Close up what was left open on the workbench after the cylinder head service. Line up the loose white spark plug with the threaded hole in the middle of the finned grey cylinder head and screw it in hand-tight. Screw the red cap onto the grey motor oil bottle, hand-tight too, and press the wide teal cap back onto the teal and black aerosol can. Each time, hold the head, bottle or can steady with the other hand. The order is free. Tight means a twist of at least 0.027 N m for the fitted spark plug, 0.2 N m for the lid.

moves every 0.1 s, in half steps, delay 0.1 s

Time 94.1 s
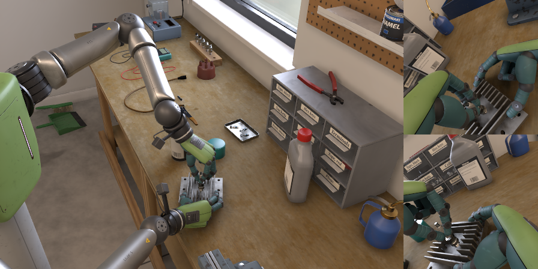C537 R495716453504541591600500496079t515502624i524595626m507596625r490543556l478542551e425685339 L497706464500600500409499542000t516461625i524449625m506445625r490458556l478458551e439623545

L502498500500556498500
L502498500500550498500e499506504
L504498499500550498500t497490496i499502499r500499499e498540514
L504498499500554500500t497489496i499503499m500507497e498562516
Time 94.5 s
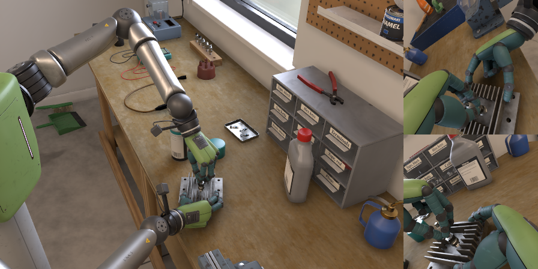C537 R495716453504541591600500496079t515502624i524595626m507596625r490543556l478542551e425684339 L497706464500600501436499577000t516461625i524449625m506445625r490458556l478458551e438621546

L502498502500560500500t497488495e503562508
L502498500500564500500
L502498500500570500500
L502498500500586500500
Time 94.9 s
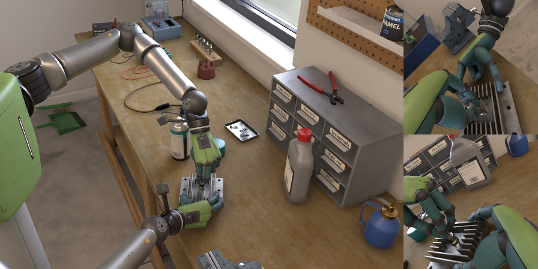C537 R495716453504541591600500496079t515502624i524596626m507596625r490543556l478542551e425684339 L497706465500600501469499595000t516461624i524449625m507445625r490457556l478458550e439632547

Rt501511501i499494501 L502498500500602500500e549526444
L502498500500610500500e558516425
L500498498500608500500e557512417
L500498498500612500500e555508407
